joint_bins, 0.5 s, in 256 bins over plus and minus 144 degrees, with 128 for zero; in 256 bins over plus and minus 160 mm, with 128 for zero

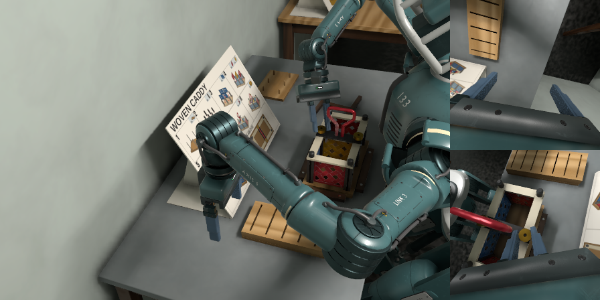R joints 121 41 -121 122 -43 50 -63, 319 -53 125, -26 50 -83, 88 47 0, 24. L joints 131 70 -114 98 105 -103 27, 417 398 214, 0 0 -100, 0 100 0, 110. Torso joints 279. Base. Camera 116 1028 954, 32 -70 -63, -93 -36 -8

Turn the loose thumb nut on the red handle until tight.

131 129 125 132 125 122 138 53 128 128 128 128 128 128 128 255 128 128 128 128
